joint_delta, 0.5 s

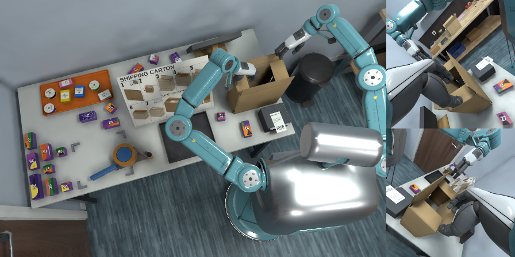R joints 121 4 -115 35 -23 85 107, 578 -26 1124, 0 0 -100, -20 98 0, 47, tips 15 16 124, 21 78 125, 4 78 125. L joints 114 53 -83 98 121 -75 -30, 475 182 1125, 0 0 -100, -20 98 0, 48, tips 15 -16 124, 21 -78 125, 4 -79 125. Torso joints 274. Base. Camera -47 440 2226, 30 -2 -96, -11 -99 -1

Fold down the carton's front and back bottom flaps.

R578585472749503339541501t500500500i500500500m500500500 L492474501472466525479501t500500500i500500500m501500500 T501 B500500500
